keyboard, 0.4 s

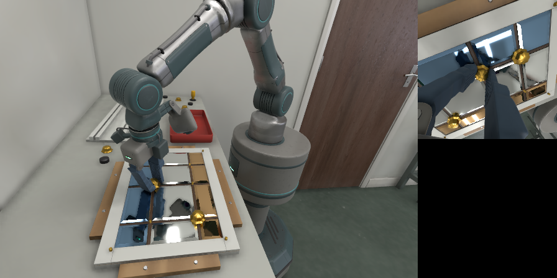R -108 372 449, 8 98 17, 45 -19 87, 22. Base. Camera 405, 4 48 88, 100 -8 0

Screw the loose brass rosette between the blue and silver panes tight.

> d5 s7 e49 l1 x22
